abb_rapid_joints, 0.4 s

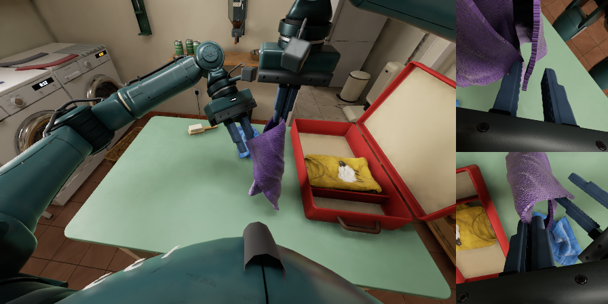R joints 109 23 -82 96 109 -102 -103, 412 -48 312, 0 1 -100, -1 100 1, 2. L joints 76 24 -65 85 118 -95 -71, 410 11 224, -50 -50 -71, -71 71 0, 22. Torso joints 377. Base. Head 9 46. Camera 109 12 506, 69 10 -72, 15 -99 0
T_ROB_R: MoveAbsJ [108.5,22.6,-82.0,96.3,109.3,-102.1,-103.4], vmax, fine, tool0;
T_ROB_R: g_MoveTo 2.5;
T_ROB_L: MoveAbsJ [75.6,24.2,-64.8,84.8,118.4,-95.3,-70.6], vmax, fine, tool0;
T_ROB_L: g_MoveTo 22.5;
Set_torso [377.0];
Set_base [0.0,0.0,0.0];
Set_head [8.6,45.8];

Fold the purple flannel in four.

T_ROB_R: MoveAbsJ [108.5,22.6,-82.0,96.3,109.3,-102.1,-103.5], vmax, fine, tool0;
T_ROB_R: g_MoveTo 0.7;
T_ROB_L: MoveAbsJ [75.6,24.2,-64.8,84.5,118.4,-95.4,-70.8], vmax, fine, tool0;
T_ROB_L: g_MoveTo 11.5;
